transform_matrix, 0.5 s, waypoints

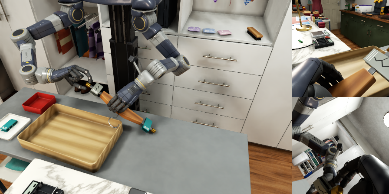R 482 78 218, -2 81 -58, -43 52 74, 26, tips 15 26 124, 24 68 126, 7 67 125, -10 42 63, -22 40 56. L 484 200 143, 2 -63 -77, -98 15 -14, 40, tips 15 -19 124, 21 -74 126, 4 -75 125, -12 -74 122, -27 -70 109. Base. Camera 1142 561 743, -75 -24 -61, -31 95 0
right matrix: -0.902 -0.432 -0.017 0.482 -0.265 0.521 0.812 0.078 -0.342 0.736 -0.584 0.218; gripper: 0.026; thumb: 0.015 0.026 0.124; index: 0.024 0.068 0.126; middle: 0.007 0.067 0.125; ring: -0.010 0.042 0.063; little: -0.022 0.040 0.056
left matrix: -0.204 -0.979 0.019 0.484 -0.759 0.146 -0.635 0.200 0.619 -0.143 -0.773 0.143; gripper: 0.040; thumb: 0.015 -0.019 0.124; index: 0.021 -0.074 0.126; middle: 0.004 -0.075 0.125; ring: -0.012 -0.074 0.122; little: -0.027 -0.070 0.109
base: 0.000 0.000 0.000

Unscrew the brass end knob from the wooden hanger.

right matrix: -0.815 0.579 -0.014 0.482 0.327 0.480 0.814 0.078 0.478 0.659 -0.581 0.219; thumb: 0.014 0.027 0.124; index: 0.024 0.067 0.126; middle: 0.007 0.068 0.126; ring: -0.010 0.040 0.065; little: -0.021 0.040 0.059
left matrix: -0.203 -0.979 0.019 0.484 -0.759 0.146 -0.634 0.200 0.618 -0.143 -0.773 0.143; gripper: 0.025; thumb: 0.017 -0.058 0.110; index: 0.020 -0.053 0.120; middle: 0.004 -0.062 0.121; ring: -0.011 -0.068 0.121; little: -0.027 -0.068 0.109
